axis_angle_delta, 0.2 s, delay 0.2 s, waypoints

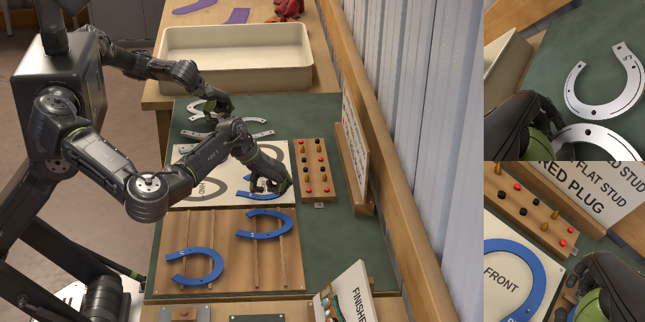R 546 -167 34, -7 3 -100, 100 3 -7, 16, tips 17 25 106, 17 69 107, 6 43 74, -10 40 66, -21 39 58. L 412 281 4, 0 -1 -100, -81 -59 1, 8, tips 18 -30 107, 19 -62 108, 6 -43 68, -10 -40 61, -21 -39 55. Base. Camera 483 -1626 1076, 0 84 -54, 100 -2 -4

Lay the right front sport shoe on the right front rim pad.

right position: -4.6 -8.7 0.0; rotation: 0.44 0.89 0.12 1.5; gripper: 1.6; thumb: 0.0 -0.1 0.0; index: 0.0 0.1 0.0; middle: 0.0 0.0 -0.1; ring: 0.0 0.0 -0.1; little: 0.0 0.0 0.0
left position: 2.9 -5.5 3.4; rotation: -0.06 -0.03 -1.00 0.5; gripper: 0.0; thumb: 0.1 -1.1 -0.5; index: 0.2 1.1 -0.5; middle: 0.0 0.0 -0.2; ring: 0.0 -0.1 -0.4; little: 0.0 -0.1 -0.2
base: 0.0 0.0 0.0
